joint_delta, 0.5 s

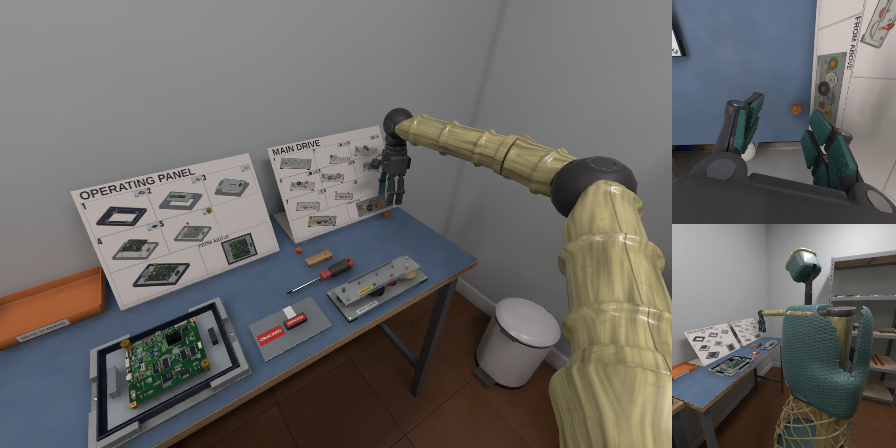R joints 101 51 77 70 98 89 -65, 886 -485 107, -1 1 -100, 99 -11 -1, 61. Torso joints 590. Base. Head -20 35. Camera 133 -30 605, 77 -27 -58, -33 -94 0

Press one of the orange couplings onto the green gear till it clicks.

R486479499460497489344500 B500500500
